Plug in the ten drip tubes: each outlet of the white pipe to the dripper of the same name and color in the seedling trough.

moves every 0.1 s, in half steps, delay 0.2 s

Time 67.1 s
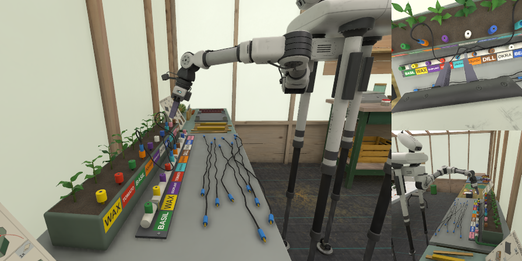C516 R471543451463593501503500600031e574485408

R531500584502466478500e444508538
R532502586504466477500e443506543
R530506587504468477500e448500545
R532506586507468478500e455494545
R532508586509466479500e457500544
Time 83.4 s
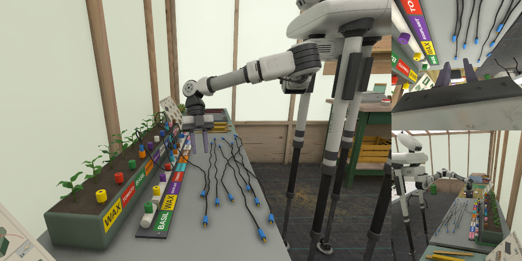C516 R501570400506586450599501514031e578495403

R502576476478534499500e500522496
R500576483479532501500e497524497
R499568492482528503500e497526497
R499556498484524504500e499526496
R500538500489516504500e497516499
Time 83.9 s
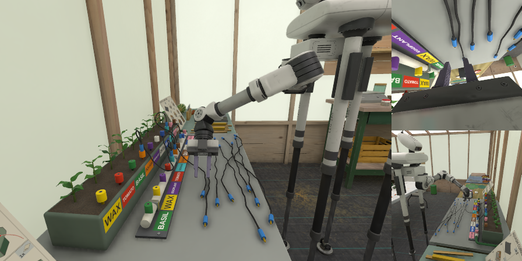C516 R501588394491576436599501488036e579500401

R499522498494510502500
R500512500
hold
hold
hold
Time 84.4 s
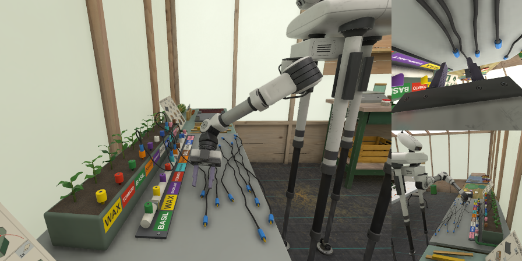C516 R501595394483571432597501477047e578505401

hold
R502506499498498501475
R502512499498496501500
R502512499
R499508498
R500508500
R498512501
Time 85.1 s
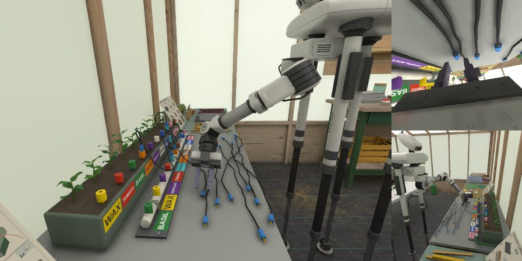C516 R501597393484571431598501479022e577506401

R494510502
R488506502
R486500503
R487500505
R491502503
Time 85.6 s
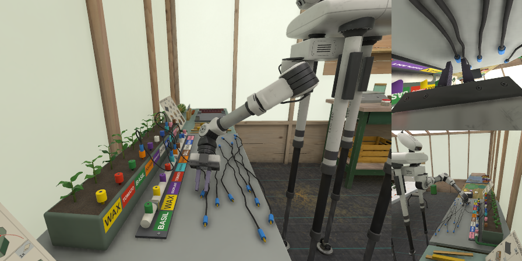C516 R499599394484571431598501479022e575508402

R496504501
hold
hold
hold
hold
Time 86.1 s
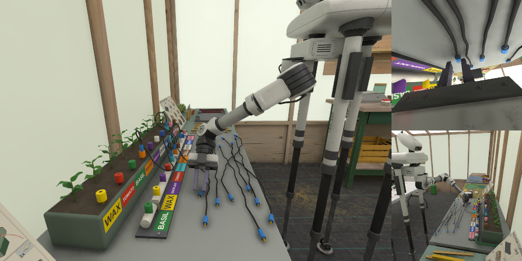C516 R498599394484571431598501479022e575509402

R498506501
R499510503
R499514503
R499516503502500499478
R500508500
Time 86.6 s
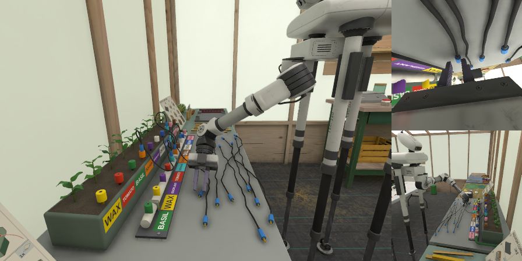C516 R498600394484570431598501479022e574509402

hold
hold
hold
hold
hold
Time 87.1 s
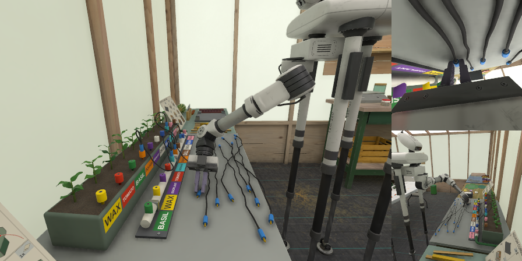C516 R498601395485571431598501479013e574510403

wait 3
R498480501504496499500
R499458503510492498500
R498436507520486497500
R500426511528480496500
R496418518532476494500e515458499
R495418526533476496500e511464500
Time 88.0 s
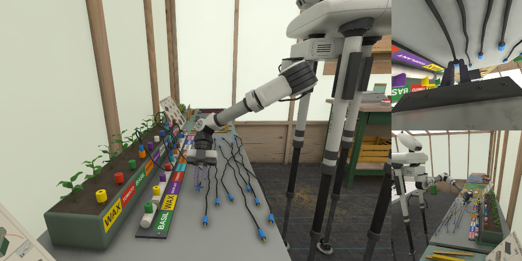C516 R498592396490578438599501486013e577504402

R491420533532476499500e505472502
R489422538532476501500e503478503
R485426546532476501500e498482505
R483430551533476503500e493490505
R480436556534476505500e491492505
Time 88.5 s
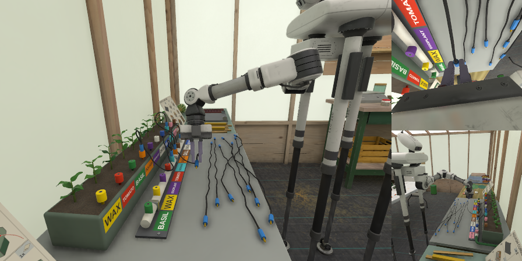C516 R496571404501593462600502507015e579497402

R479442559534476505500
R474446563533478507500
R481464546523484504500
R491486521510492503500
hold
